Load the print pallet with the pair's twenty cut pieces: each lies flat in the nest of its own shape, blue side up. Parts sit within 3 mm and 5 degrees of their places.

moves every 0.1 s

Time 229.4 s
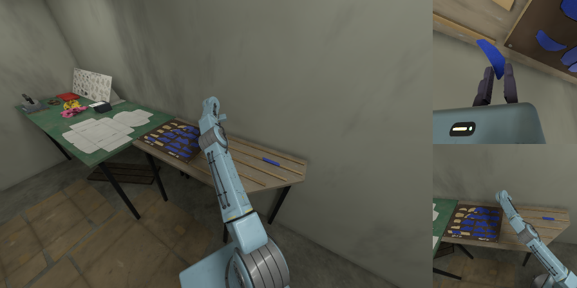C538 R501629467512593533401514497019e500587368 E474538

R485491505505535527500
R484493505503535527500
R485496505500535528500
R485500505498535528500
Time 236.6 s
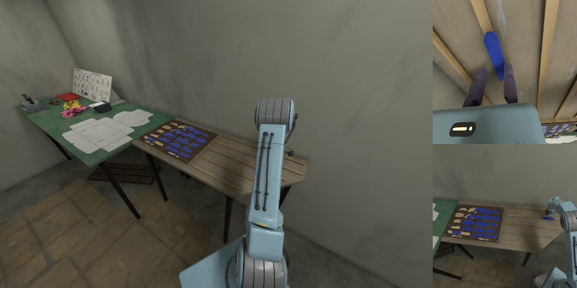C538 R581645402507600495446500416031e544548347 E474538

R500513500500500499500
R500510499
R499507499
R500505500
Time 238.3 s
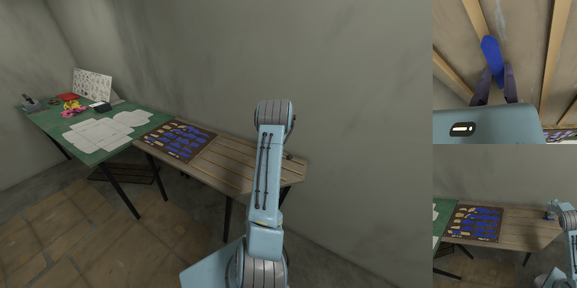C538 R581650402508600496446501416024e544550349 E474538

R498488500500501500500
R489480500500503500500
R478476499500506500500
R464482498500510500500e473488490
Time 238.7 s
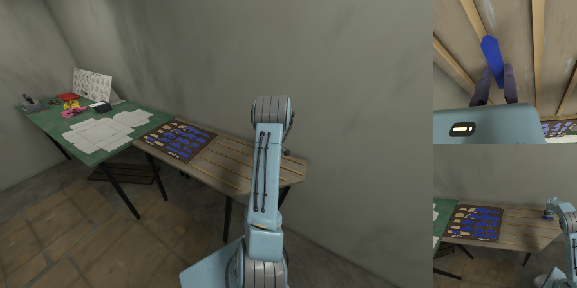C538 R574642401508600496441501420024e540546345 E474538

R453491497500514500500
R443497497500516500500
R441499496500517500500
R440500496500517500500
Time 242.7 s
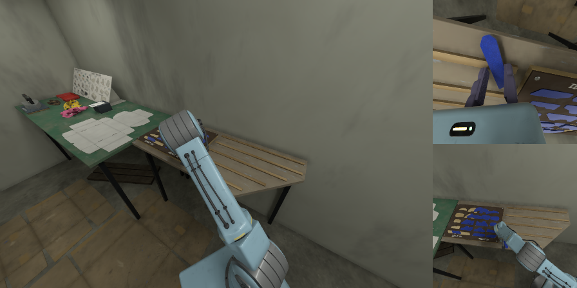C538 R470649394500600491401501511029e479553333 E474538

R497481503503493501500
R494477506507487502500
R491480509512480503500e506486487
R488488511515474503500e506488488
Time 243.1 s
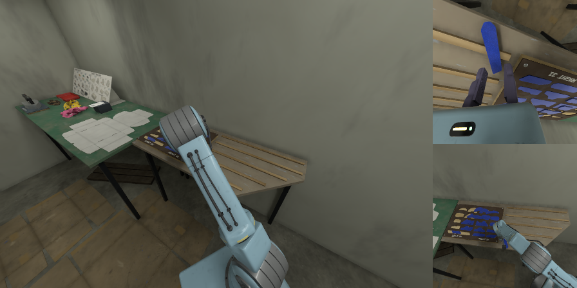C538 R467641397498600501400498493032e482548329 E474538

R488495512518470501500e507489490
R490498512521469499500e507490490
R491498511522470496500
R493499511522472493500
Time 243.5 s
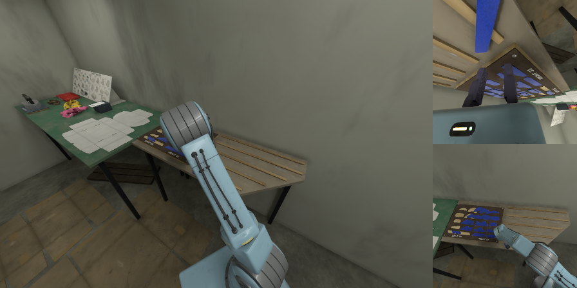C538 R463639402493596528414508450032e485543324 E474538

R497498509522473489500
R501499507522474485500
R504499505522476482500
R507500503521478479500
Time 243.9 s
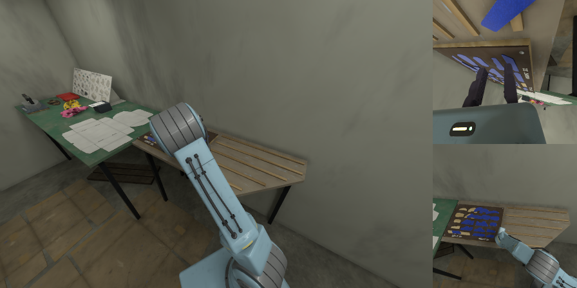C538 R463638405496583555443543430032e480543318 E474538

R510500500520479476500
R512499498520480472500
R514498495519481469500
R514497492518483466500
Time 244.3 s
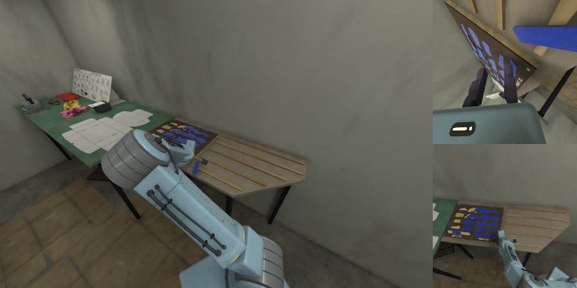C538 R467638405504567574483574435032e459553303 E474538

R515496489516484464500e443558457
R513496487515485462500e453560461
R513496485514486459500e460563463
R511496483513488456500e467565464
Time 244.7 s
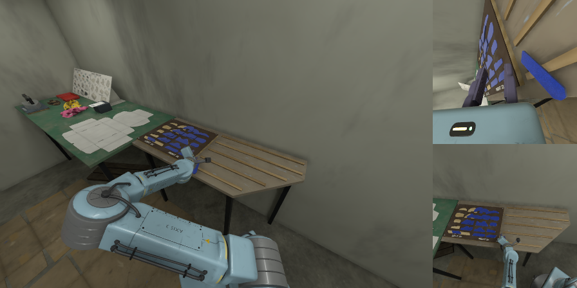C538 R473637399514539591548578459032e439578286 E474538

R509496480512488454500e474565464
R507497478511489453500e481564466
R503502479510491455500e486568468
R500508481508492460500
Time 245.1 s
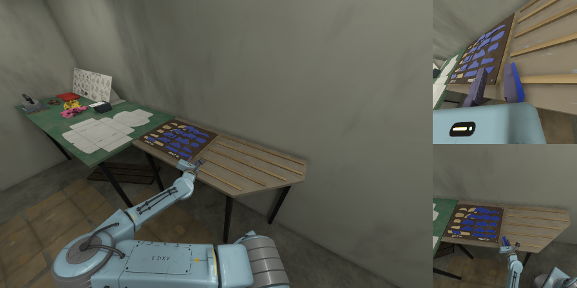C538 R476636391517516597589540478032e430605272 E474538

R499516485506494469500
R499520489504496478500
R499515494502498488500
hold
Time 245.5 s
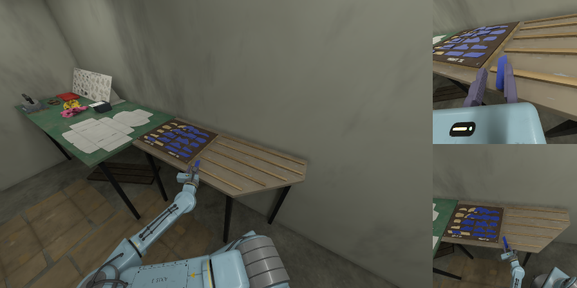C538 R475643385512502599599501488032e430631263 E474538

hold
hold
R500508500501500500500
R500515500
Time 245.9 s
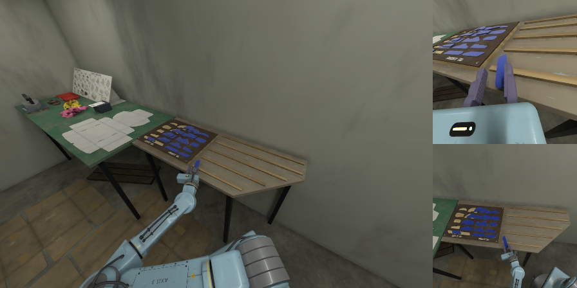C538 R475644385512501599599500488032e430634263 E474538

R500515499
R500511499500501500500
R500508500
R500505500
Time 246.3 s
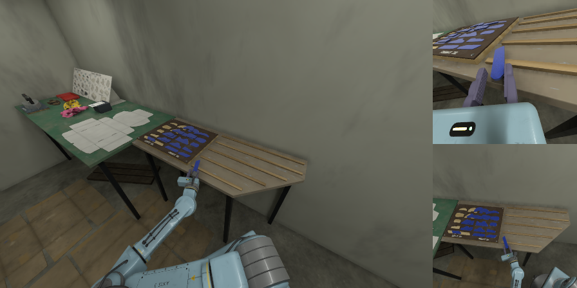C538 R475650385512500599599500488032e432640262 E474538

R500502500501500500500
hold
hold
hold
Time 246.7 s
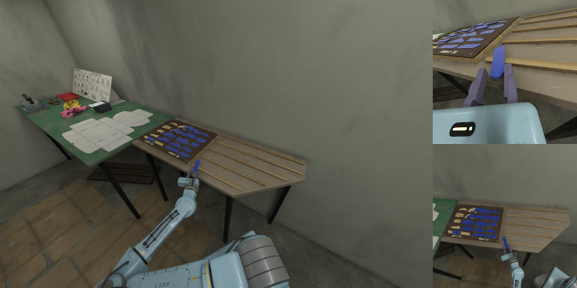C538 R475650385512499599599500488032e432642262 E474538

R500500500500500500486
hold
hold
hold
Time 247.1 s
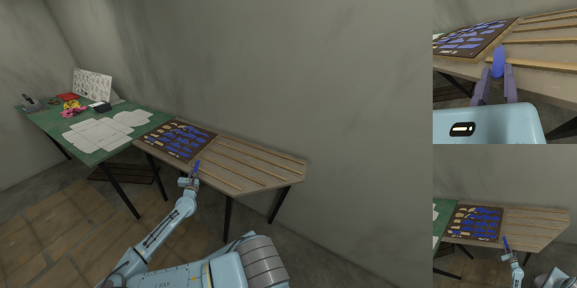C538 R475650385512499599599500488024e432642262 E474538

hold
R501500500499500500493
R501500500499500500504
R500500500500500500500
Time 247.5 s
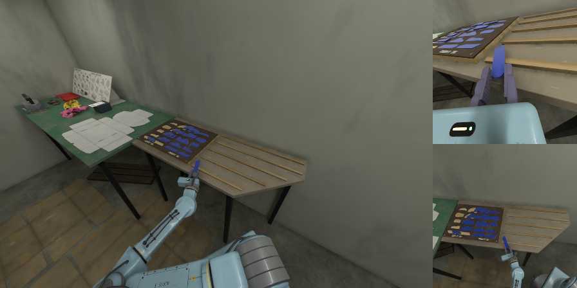C538 R475650385512500599599500488023e432641262 E474538

hold
hold
hold
R500493500
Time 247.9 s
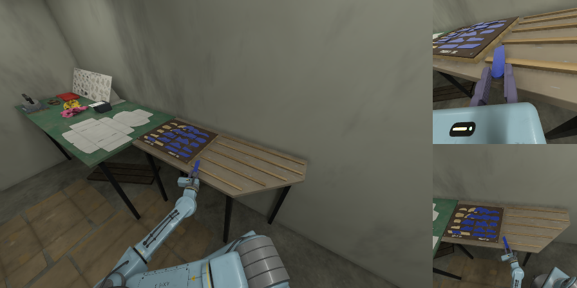C538 R475650385512500599599500488023e432641262 E474538

R499485501
R492477507498498499500
R483472514495496498500
R472474522493494497500
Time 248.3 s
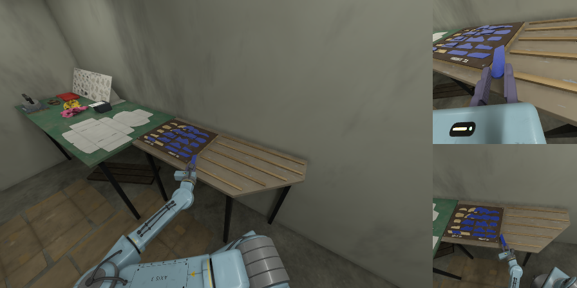C538 R471641388510503599600498490023e430628265 E474538

R464480528491491496500e498441523
R457486533490489495500e502442529
R455490535491487495500
R453495536491486496500
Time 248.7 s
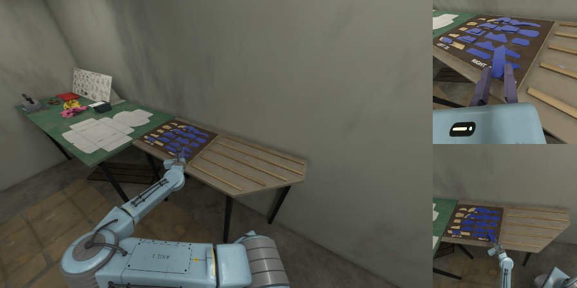C538 R451634403493517598599490509023e430605277 E474538

R453498536492485496500
R452499536493485496500
R452500536494484497500
R452500536495484497500
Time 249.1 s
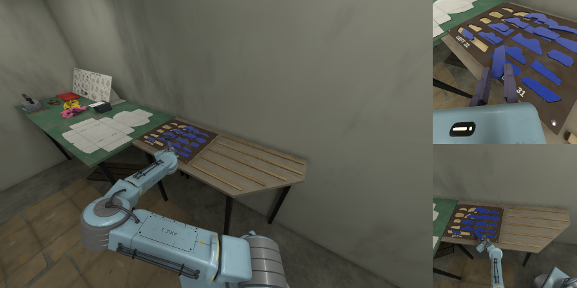C538 R431633419473527592594486531023e434593293 E474538

R453501535496484498500
R457502531497485498500
R464504527498487499500
R473506519499490500500
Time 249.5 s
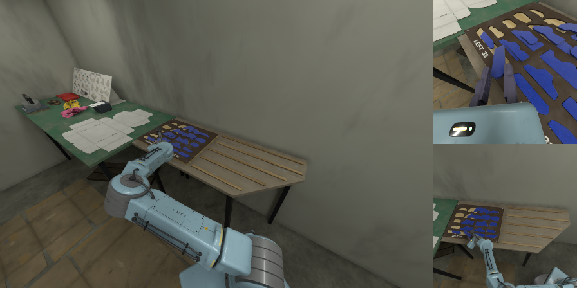C538 R415633431458531585586485548023e439590310 E474538

R481508513499493500500
R490506506500496500500
hold
hold
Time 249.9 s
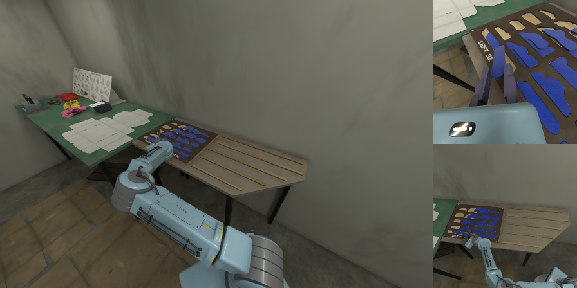C538 R410635434452531582583485554023e440593315 E474538

hold
R499506500499500500500
R498511500
R497509501
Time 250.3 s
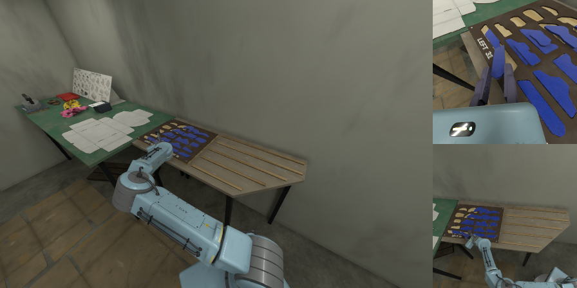C538 R410638434452532582583485554023e440594316 E474538

R497504502
R497502504500498500500
R495501505500497500500
R494500507500495500500
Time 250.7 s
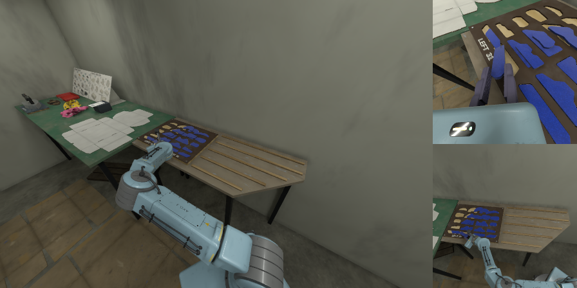C538 R408638436450532580581485557023e441595318 E474538

R493500509500495500500
R492500510
R489500507500500500500
R489500505500502500500
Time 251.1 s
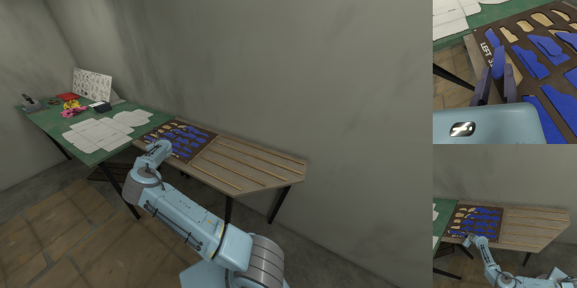C538 R404638439447532579579485559023e443597323 E474538

R491500505500503500500
R493500504
R495500503500501500500
R497500501500501500500
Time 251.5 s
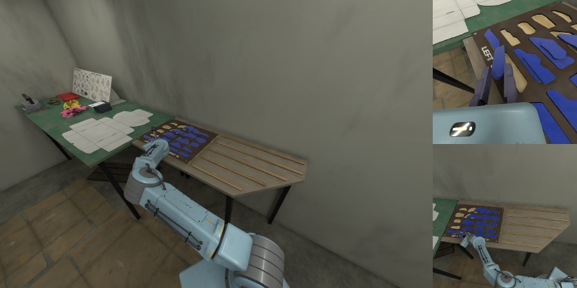C538 R401638441450532581581485556023e443598324 E474538

hold
hold
hold
hold
R501496499
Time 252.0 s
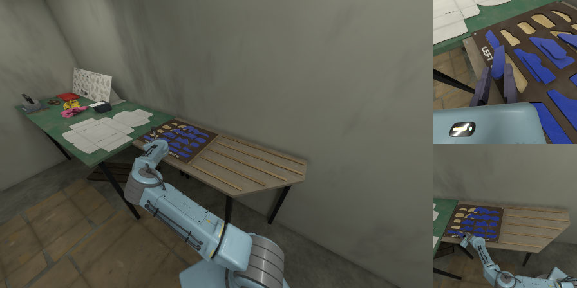C538 R401638441450532581581485556023e443598324 E474538

R503492499
R509493497
R517497496500501500500
R527499493500502500500
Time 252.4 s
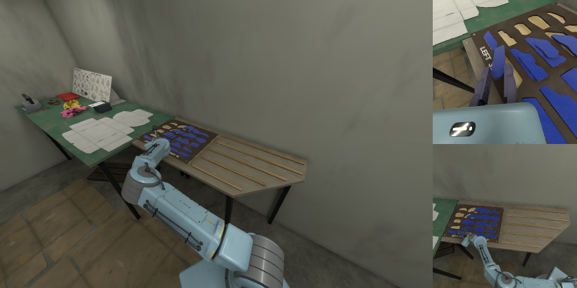C538 R405636440451532581582485556023e443595322 E474538

R536500491500502500500e499487490
R542500490500502500500
R543500490500502500500
R540500490500502500500
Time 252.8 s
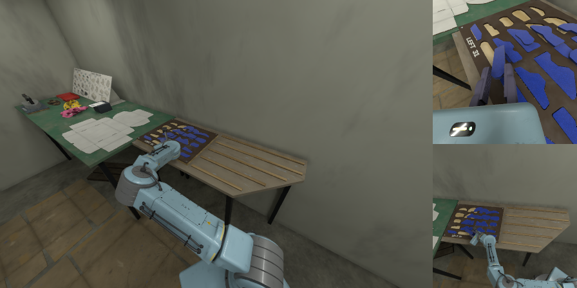C538 R422636436453532582583485554023e442590318 E474538

R536500491500502500500
R526500494500502500500
R518500496
R509500498
